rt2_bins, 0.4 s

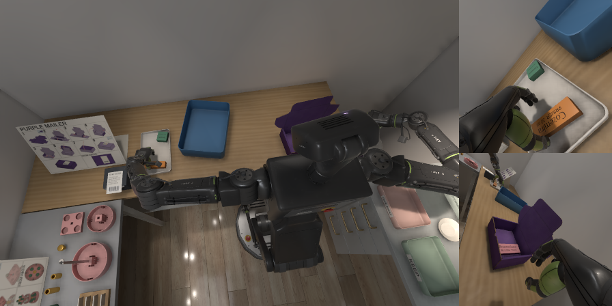R 300 -410 190, 18 21 -96, 61 75 27, 30, tips 15 25 125, 23 69 125, 6 69 125, -10 40 66, -21 39 59. L 372 672 36, 1 14 -99, -99 15 1, 72, tips 15 -3 124, 23 -90 126, 6 -90 125, -10 -40 66, -21 -39 59. Base. Camera -154 277 1130, 41 -3 -91, -15 -99 -3

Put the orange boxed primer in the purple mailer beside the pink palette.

0 128 128 128 128 128 128 177 128 128 128 128 128 128 128 128 128 128 128 128 128 128 128 121 129 128 128 128 128 65 128 128 128 128 128 128 128 128 128 128 128 128 128 128 128 128 128 128
